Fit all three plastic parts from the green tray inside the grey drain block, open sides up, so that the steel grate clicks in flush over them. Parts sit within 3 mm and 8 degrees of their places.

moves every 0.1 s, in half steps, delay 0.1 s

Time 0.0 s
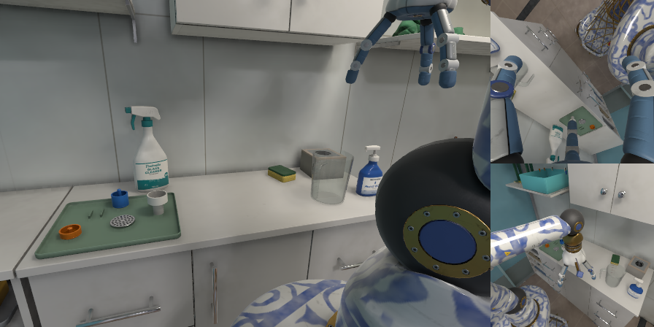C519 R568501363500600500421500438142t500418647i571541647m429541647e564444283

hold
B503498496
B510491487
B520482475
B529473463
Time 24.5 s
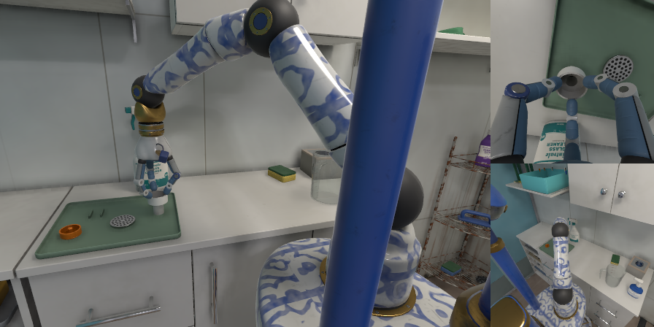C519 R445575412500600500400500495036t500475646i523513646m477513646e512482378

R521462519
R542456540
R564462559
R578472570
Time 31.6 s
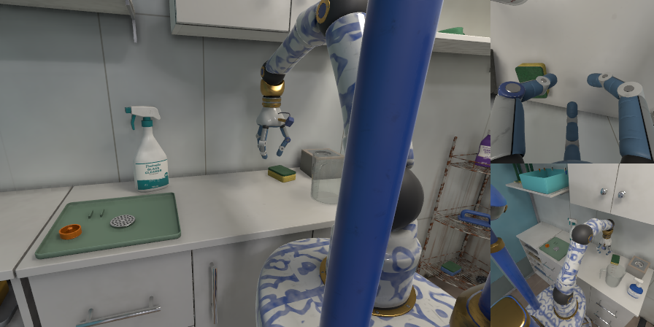C519 R521562461501600500400501495050t500467647i528516646m472516646e546473389

R407500438
R407500438
R404500437
R405500439
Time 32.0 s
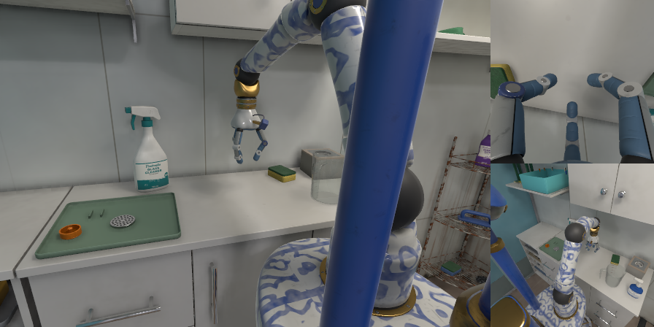C519 R501562448501600500400501495050t500467647i528516646m472516646e541471383

R407502438
R407502438
R407502438
R407502438
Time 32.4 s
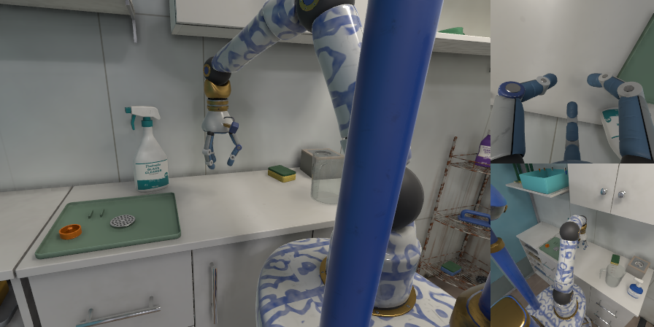C519 R482562435501600500400501495050t500467647i528516646m472516646e535472380

R407504438
R407504438
R407506438
R407506440
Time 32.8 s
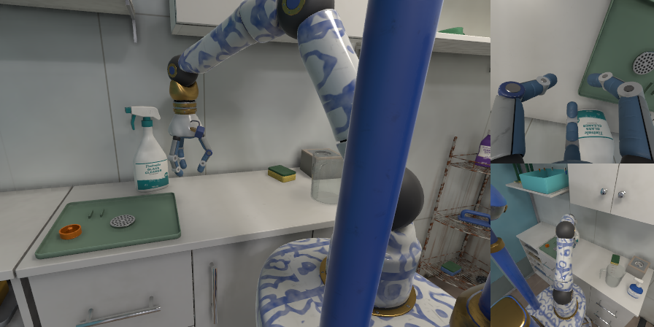C519 R462563422501600500400501495050t500467647i528516646m472516646e526474378

R405508439
R407508438
R407508438
R407510438
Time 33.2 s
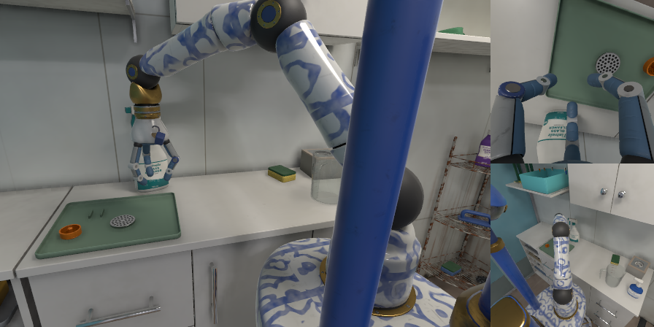C519 R442565409501600500400501495050t500467647i528516646m472516646e515480377

R408514439
R408516439
R408518439
R408524439
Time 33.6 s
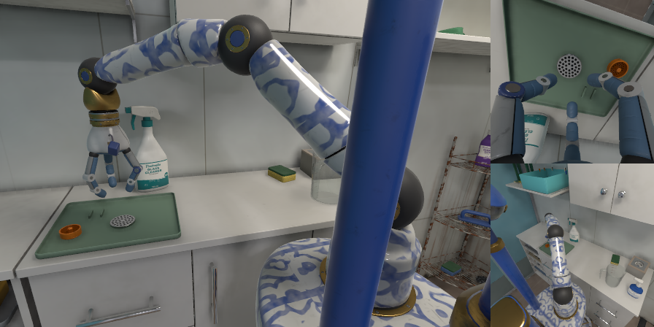C519 R423568396501600500400501495050t500467647i528516646m472516646e501490375

R416530445
R430536455
R451536468
R473532484
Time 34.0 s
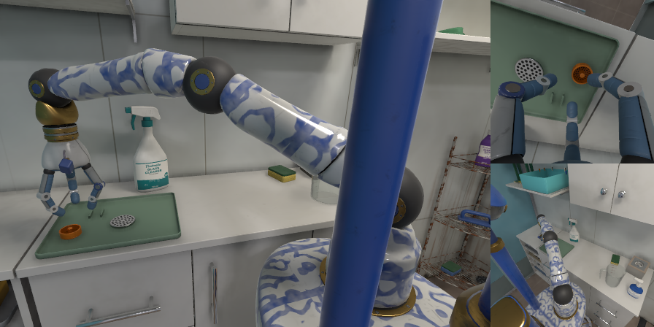C519 R407574385501600500400501495050t500467647i528516646m472516646e487507369

R489518493
R497506500498500501500
R500500500
hold
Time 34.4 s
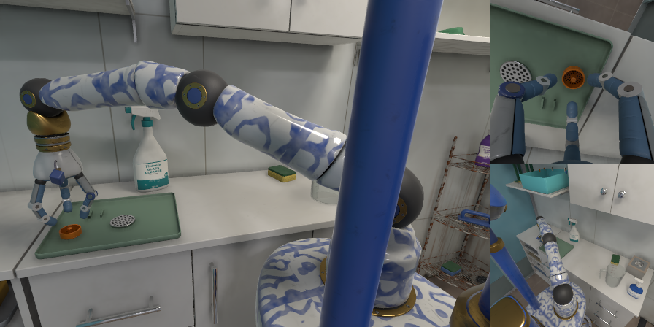C519 R404578383501600500400501495050t500467647i528516646m472516646e484512368

R500502500
R496518501
R494534502
R494540502
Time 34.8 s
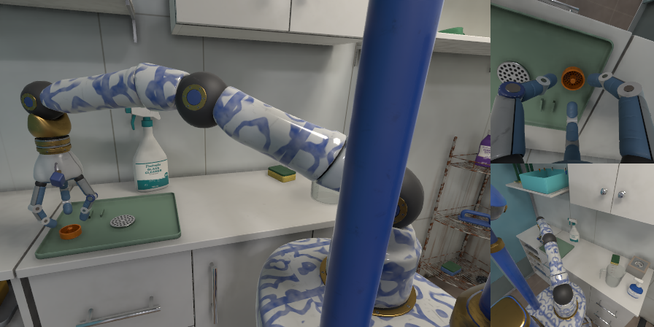C519 R404580383501600500400501495050t500467647i528516646m472516646e483513368

R498534501
R500520500
hold
hold
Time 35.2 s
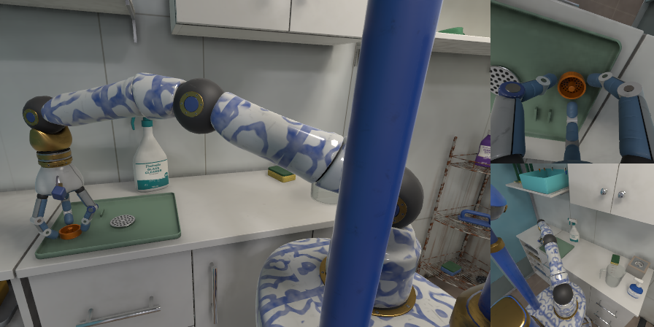C519 R403586384501600500400501495050t500467647i528516646m472516646e482515369

hold
R500500500
Rt500506500i495497500m504498500
Rt500511500i491495500m509495500
Rt500512500i490494500m510494500
Rt500512500i490494500m510494500
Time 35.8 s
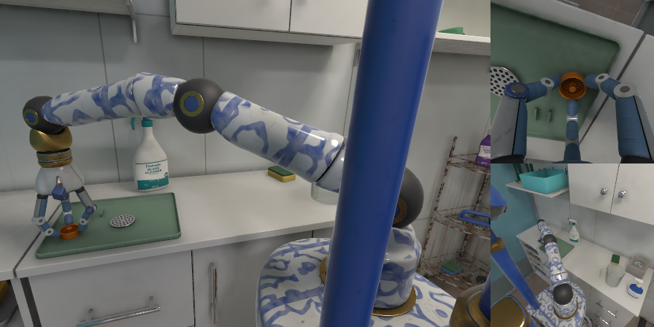C519 R403586384501600500400501495037t500474647i524513647m476514647e482515369

Rt500502498i497498498m503498498
R500504500t500505497i493496496m507496496
Rt500508497i489494496m510494496
Rt500509498i489494497m510495497
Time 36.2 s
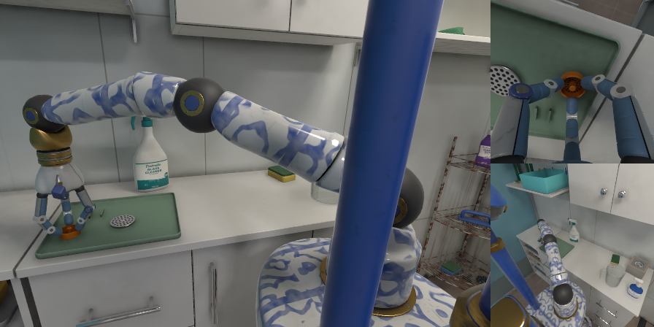C519 R403585384500600500400500495029t500479646i520511646m480511646e483515369

R503504500t500508498i488494496m511494496
Rt500509497i487493495m512494495
R500504500i487493494m513493494
hold
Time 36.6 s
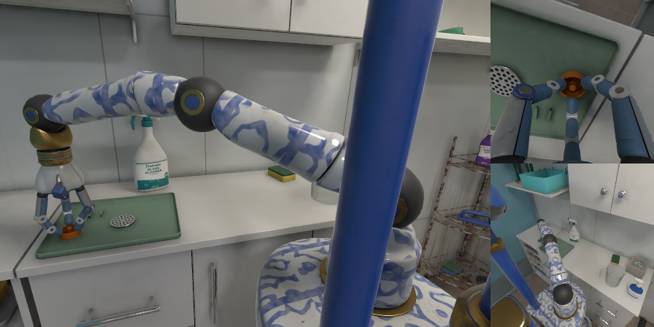C519 R403585384500600500400500495027t500481646i520511647m480511647e483515369

R500502500
hold
R500500500
R501498502
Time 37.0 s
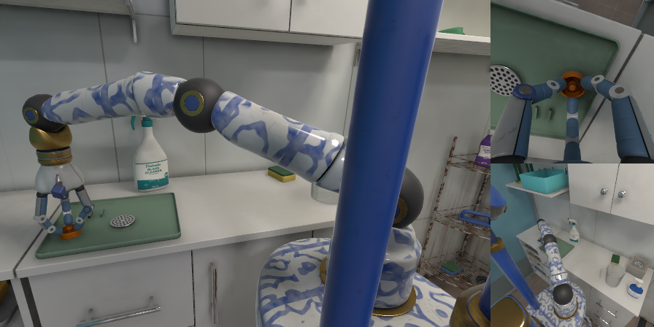C519 R403585384500600500400500495027t500481647i520511647m480512646e483515369

R504490502
R510476505
R523462515
R544454530
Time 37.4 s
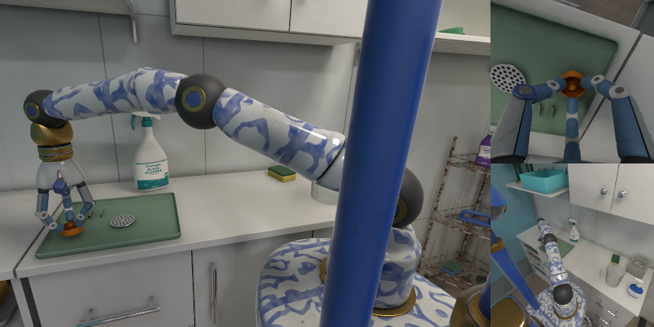C519 R404582384500600500400500495027t500481647i520511647m480511646e483513369

R566454543
R582460553
R589468558
R593472560e567430514
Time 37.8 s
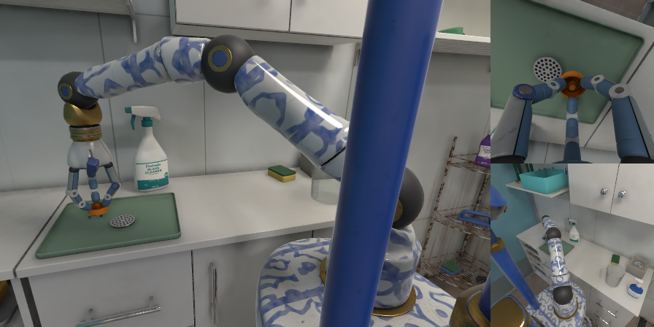C519 R419574394500600500400500495027t500481647i520511647m480511646e494498373

R592476558
R593480560
R594484564
R593486562
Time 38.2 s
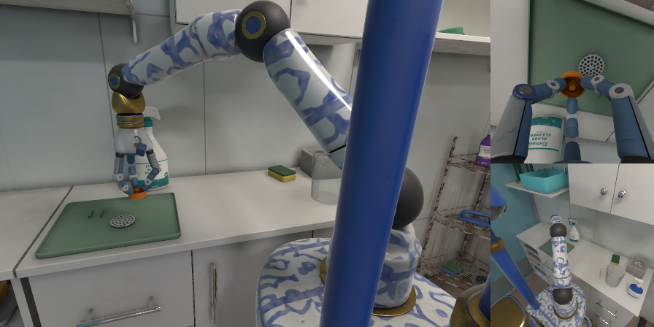C519 R438569406500600500400500495027t500481647i520511647m480511646e508484376

R595488561
R595488561
R595490561
R593492562
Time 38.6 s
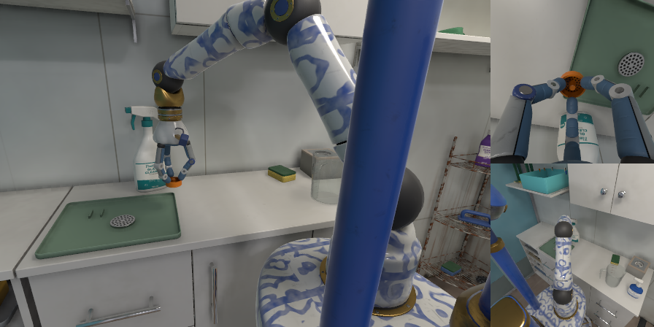C519 R458567419500600499400500495027t500481647i520511647m480511646e521477379

R593492562502500499500
R594492564
R595492561
R595494561
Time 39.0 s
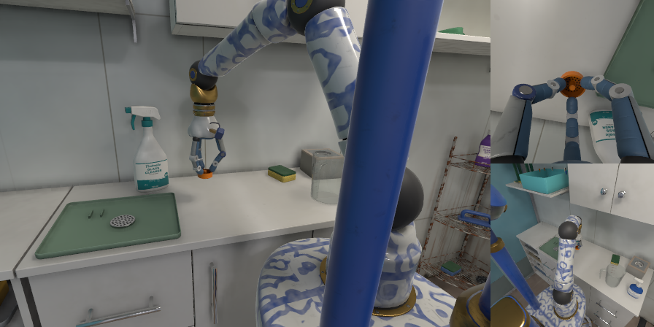C519 R477565432500600500400500495027t500481647i520511647m480511646e531473380

R593494562
R593496562
R593496562
R596496563
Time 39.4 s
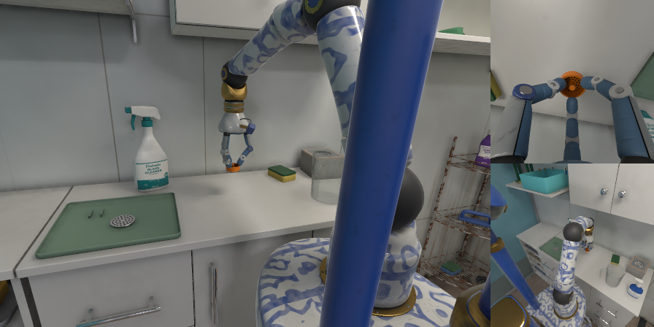C519 R497564445500600500400500495027t500481647i520511647m480511646e538472382

R595498561
R595498561
R593496562
R593498562
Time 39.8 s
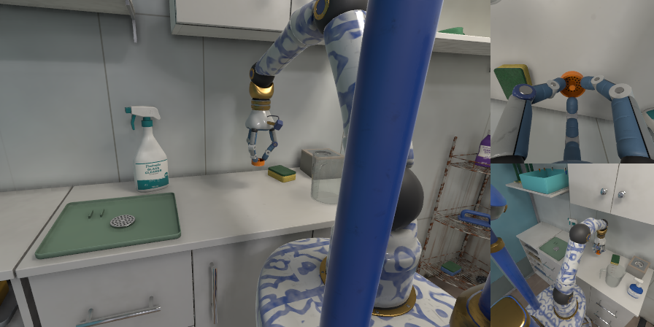C519 R517563458500600499400500495027t500481647i520511647m480511646e544473387

R593498562
R595498561
R595498561
R595500561
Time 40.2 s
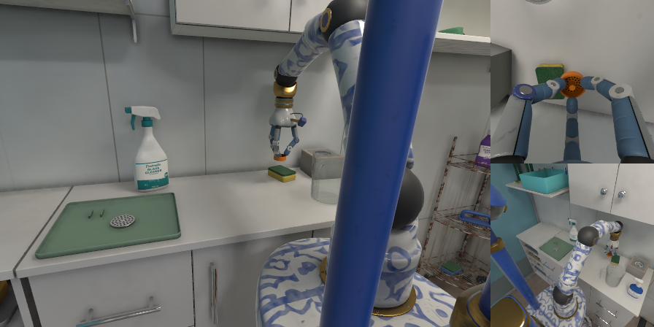C519 R537563471500600499400500495027t500481647i520511647m480511646e550476394

R593500562
R594500564
R596500563
R595500561
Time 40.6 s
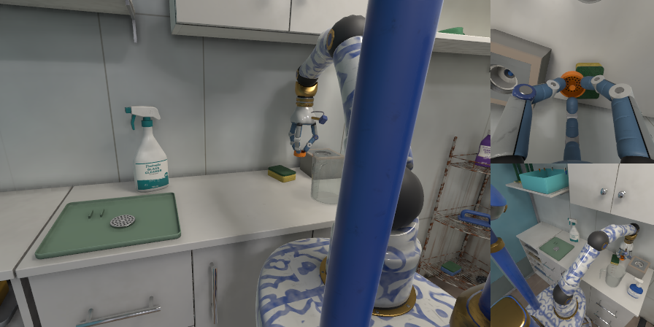C519 R556563484500600499400500495027t500481647i520511647m480511646e557483404

R590500559
R585500556
R569502546
R550502534
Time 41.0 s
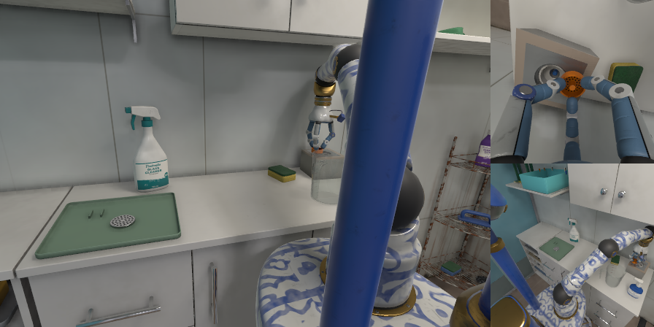C519 R575563496500600499400500495027t500481647i520511647m480511646e565495415

R530502519
hold
hold
hold
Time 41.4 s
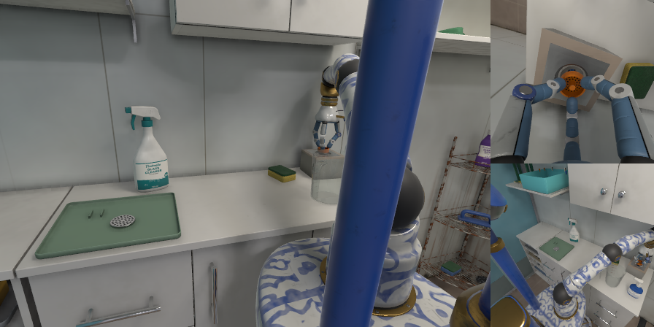C519 R580563500501600499400501495027t500481647i520511647m480511646e568503420

hold
R501512502
R503524500
R502528499
R502524499
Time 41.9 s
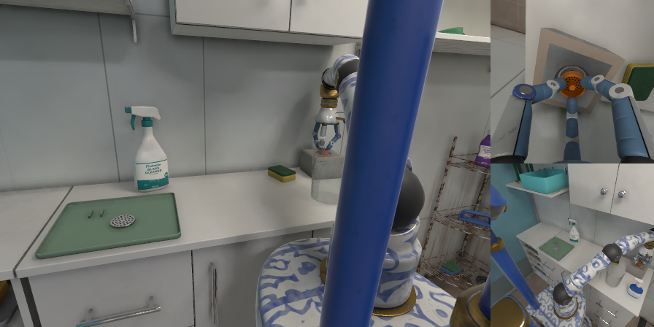C519 R580566500501600499400501495027t500481647i520511647m480511646e568503420

R500514500
R500506500
hold
hold
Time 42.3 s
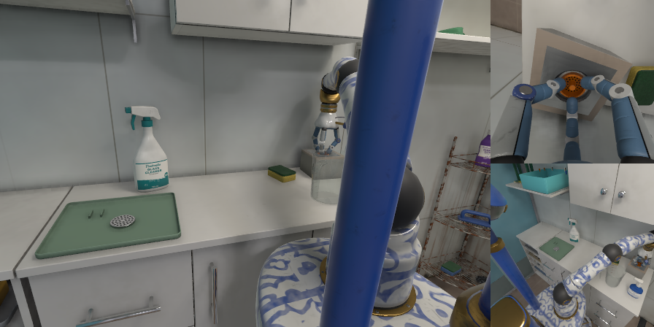C519 R580569500501600500400501495027t500481647i520511647m480511646e568503420

R500496500m512493495
R500492500t500502498i494497497m506497497
R499480498t500489499i506504499m494504499
R490470495t500480500i514509500m486508500
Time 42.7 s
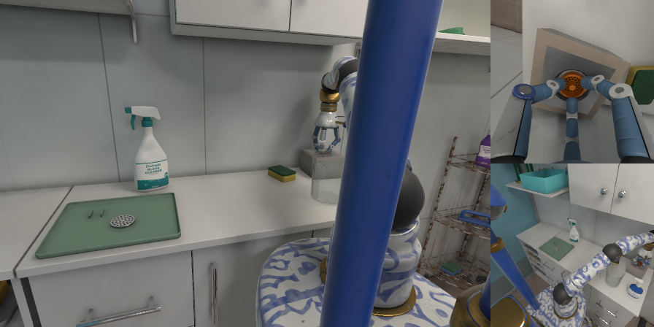C519 R580568500501600499400501495028t500480646i520511647m480511646e568503419

R466472479t500481501i516510501m484509501
R439478460m490506501
R419484446i505502500e456428448
R411488439e453432443
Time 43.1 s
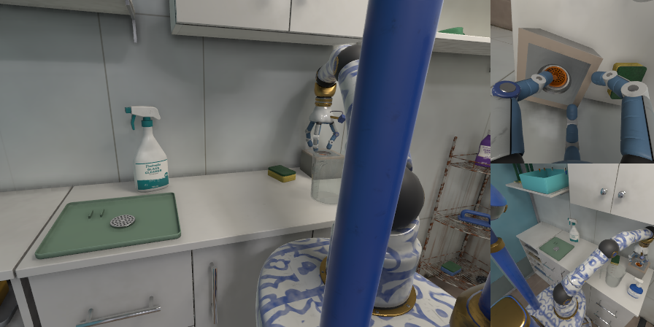C519 R571563494501600500400501495063t500460647i534520647m466519647e565495415

R407494438
R406496436
R404498437
R404498437
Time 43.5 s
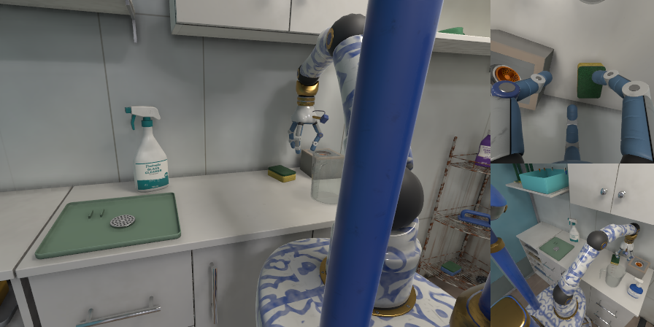C519 R552562481501600500400501495064t500459647i535520647m466520647e556482403

R407498438
R406498436
R407498438
R405500439
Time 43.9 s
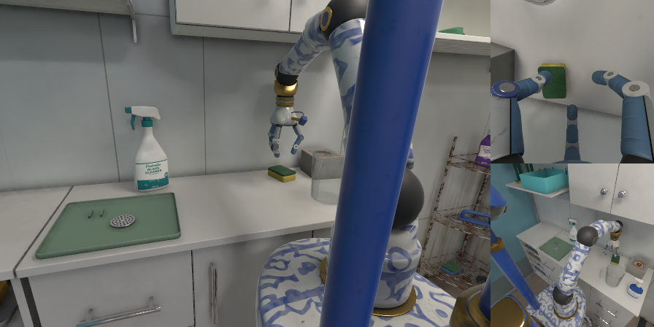C519 R532562468501600500400501495064t500459647i535520647m466520647e550475393

R404500437
R404500437
R407500438
R407502438
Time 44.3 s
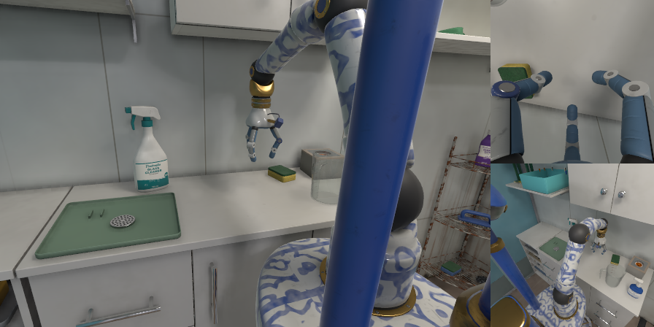C519 R512562455501600500400501495064t500459647i535520647m466520647e544472386

R407504438
R407502438
R407504438
R405504439
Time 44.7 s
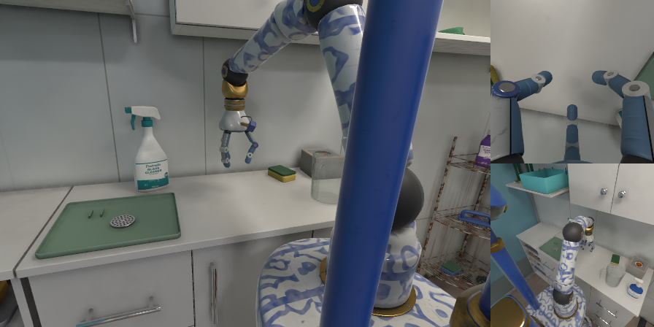C519 R493563442501600500400501495064t500459647i535520647m466520647e539471381

R405506439
R407506438
R408508439
R407510438
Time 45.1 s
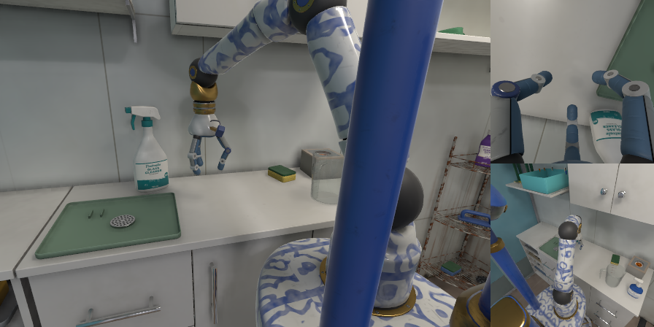C519 R473564429501600500400501495064t500459647i535520647m466520647e532473379

R407512438
R407512438
R408516439
R408520439
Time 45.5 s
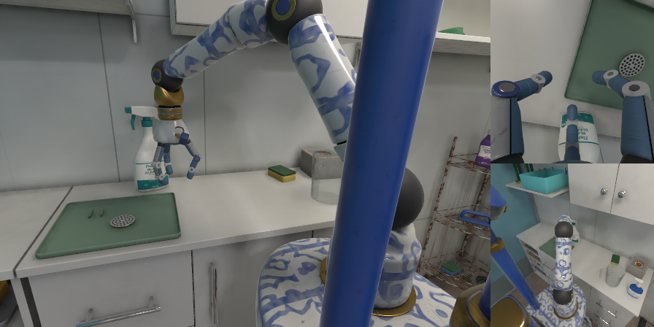C519 R454566416501600500400501495064t500459647i535520647m466520647e522477379

R408524439
R411530442
R420540447
R434546457
